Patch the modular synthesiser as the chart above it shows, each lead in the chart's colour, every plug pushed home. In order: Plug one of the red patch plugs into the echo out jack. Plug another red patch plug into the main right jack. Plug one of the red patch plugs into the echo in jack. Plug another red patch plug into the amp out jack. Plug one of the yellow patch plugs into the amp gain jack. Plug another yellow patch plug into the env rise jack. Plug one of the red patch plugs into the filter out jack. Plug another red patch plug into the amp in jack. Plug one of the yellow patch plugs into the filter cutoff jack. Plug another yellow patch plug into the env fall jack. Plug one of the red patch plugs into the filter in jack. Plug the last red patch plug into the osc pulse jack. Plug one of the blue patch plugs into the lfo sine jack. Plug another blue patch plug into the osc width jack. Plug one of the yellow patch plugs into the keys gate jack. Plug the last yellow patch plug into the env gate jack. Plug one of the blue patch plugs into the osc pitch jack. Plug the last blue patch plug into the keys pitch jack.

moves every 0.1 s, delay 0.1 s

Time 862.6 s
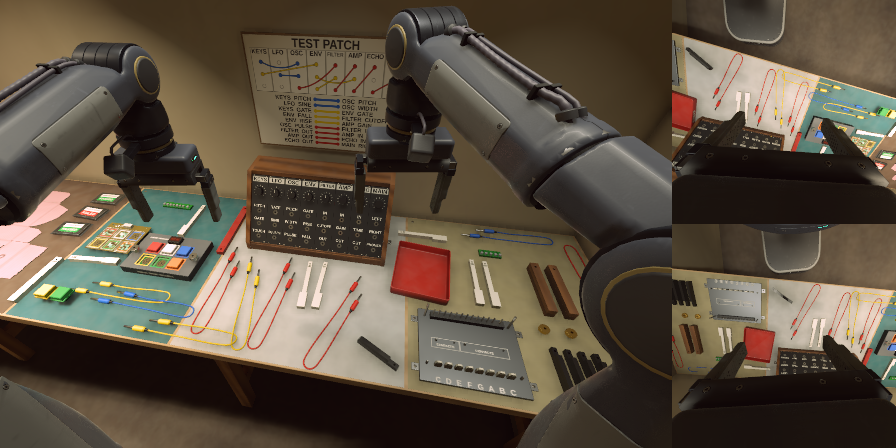C542 R528576344500600500400500500110e558534271 L436585349500600500400500500110e431538269 E500542

B534557465
B531552468
B528547470
B526543473
B522537478
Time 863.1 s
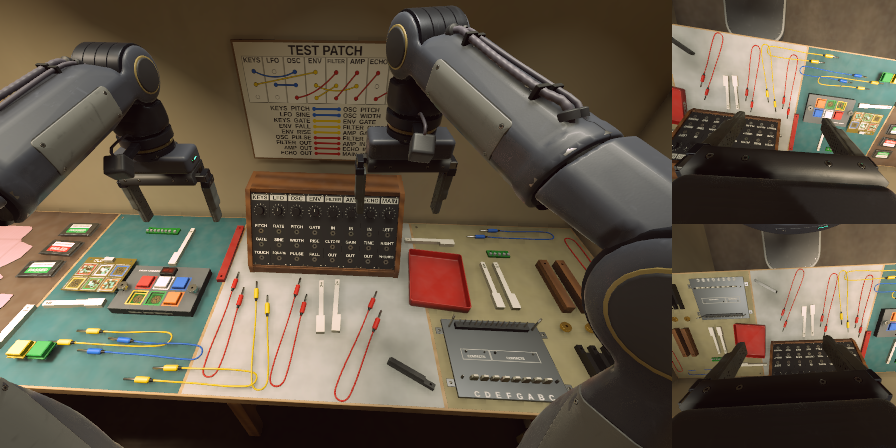C542 R528576344500600500400500500110e558534271 L436585348500600500400500500110e430538269 E500542

B518530482
B513523485
B509515490
B504507496
hold
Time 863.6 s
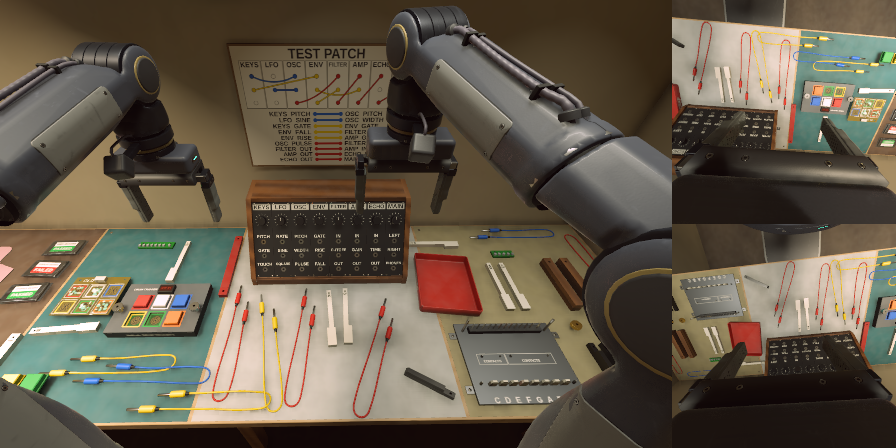C542 R528576343500600500400500500110e557534271 L436585348500600500400500500110e429538271 E500542

hold
hold
hold
hold
hold
